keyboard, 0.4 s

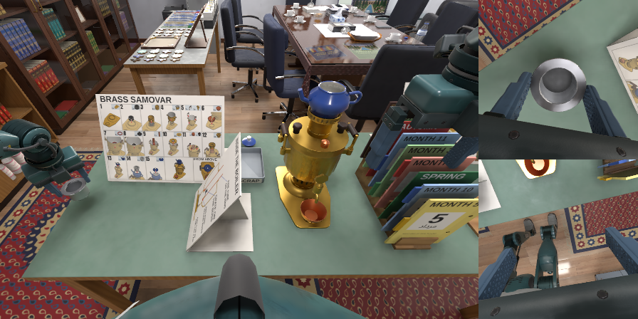R 263 229 233, 0 100 0, 100 0 1, 110. L -484 496 396, -14 98 14, 71 0 71, 64. Base. Head 0 45. Camera 610, 0 70 71, 100 0 0

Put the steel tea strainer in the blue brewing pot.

L> d29 r59 w13 e6 x10
